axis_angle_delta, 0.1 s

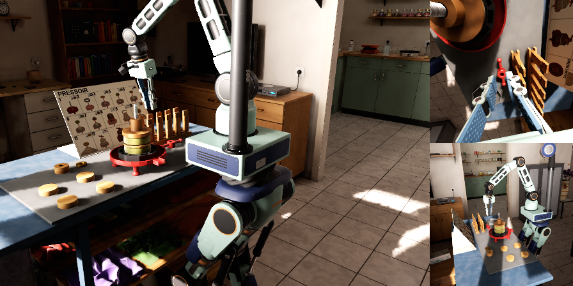R 486 -23 1028, 2 -23 -97, 100 10 0, 22. Base. Camera -650 911 1363, 61 -72 -33, -76 -65 1

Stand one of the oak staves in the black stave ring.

position: 4.2 -3.1 -2.0; rotation: 0.96 0.03 -0.28 9.1
base: 0.0 0.0 0.0
